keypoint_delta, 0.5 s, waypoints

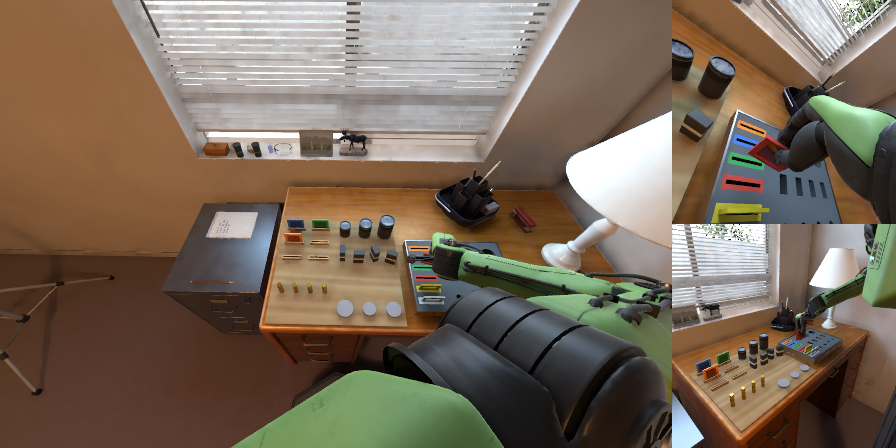R 312 659 386, 18 98 8, 33 -13 94, 0, tips 15 39 124, 22 53 125, 6 54 125, -10 43 56. Base. Head -28 52. Camera 812, 0 79 62, 100 0 0

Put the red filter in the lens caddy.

R507523491490502485483504496t503518493i498489495m499492496r500500500 B500500500 E501500
